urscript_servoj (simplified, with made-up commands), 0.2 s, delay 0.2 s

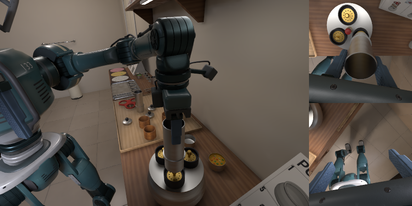R joints 129 47 -96 109 -57 103 -116, 369 -189 1244, 0 0 -100, 0 -100 0, 110. L joints 98 11 -83 61 93 -102 73, 554 51 1132, -1 1 -100, 38 -93 -1, 53. Torso joints 461. Base. Camera 613 -223 1364, -31 82 -48, 95 31 -8
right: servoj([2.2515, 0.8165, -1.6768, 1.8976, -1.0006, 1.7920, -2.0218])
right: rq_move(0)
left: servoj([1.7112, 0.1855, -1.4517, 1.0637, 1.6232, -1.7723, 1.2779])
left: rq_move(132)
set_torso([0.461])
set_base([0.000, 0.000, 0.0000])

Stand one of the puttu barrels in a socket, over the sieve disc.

left: servoj([1.6943, 0.1929, -1.4536, 1.0792, 1.6125, -1.7573, 1.2835])
left: rq_move(154)
set_base([0.000, 0.000, 0.0001])
